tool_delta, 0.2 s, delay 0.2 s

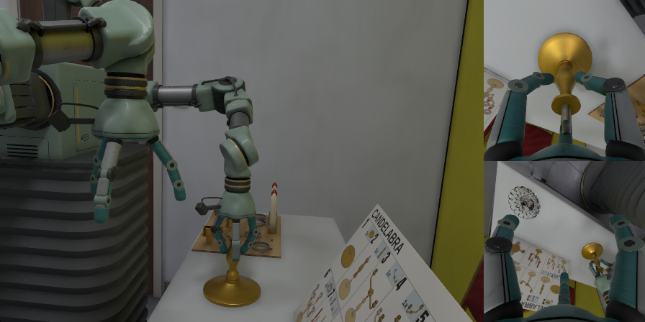R -169 156 535, 0 100 0, 10 0 99, 142, tips 0 -82 147, 71 41 147, -71 41 147. L -3 359 808, 0 100 0, -87 0 49, 37, tips 0 28 147, 21 -16 147, -24 -9 146. Base. Camera 464, 1 17 99, 100 -4 0

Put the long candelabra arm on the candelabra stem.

R500500500 L499503409500500500528t500514499i514494500m489488500 B500500500
